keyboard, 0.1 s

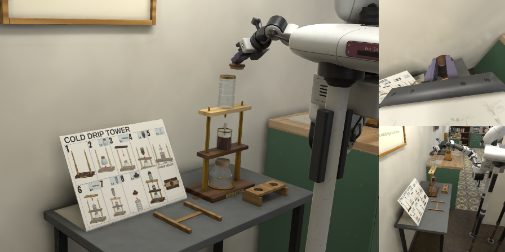R 189 193 1808, -47 57 67, 82 0 57, 20. Base. Camera 679, 1 24 97, 100 -5 0

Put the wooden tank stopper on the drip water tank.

> a9 r6 s19 x20
